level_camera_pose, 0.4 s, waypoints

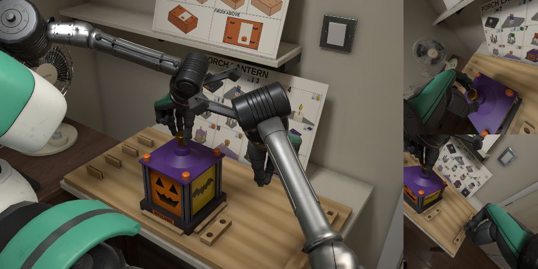R 107 440 579, -1 100 0, 42 0 91, 0, tips 15 40 123, 23 47 125, 6 49 124, -10 42 61, -21 40 54. L -48 487 807, 1 100 0, 44 0 -90, 35, tips 15 -22 124, 23 -72 126, 6 -71 125, -10 -40 66, -21 -39 60. Base. Camera 1556, 0 52 86, 100 0 0
R527610395499600500542500591000t500500500i500500500m500500500r500500500l500500500 L488622452501600500544500410035t500500500i500500500m500500500r500500500l500500500 B500500500

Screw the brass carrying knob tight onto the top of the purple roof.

Rt500502499i500502500r500500499l500500499 L488622452499600500594501467035t499501500l500499499
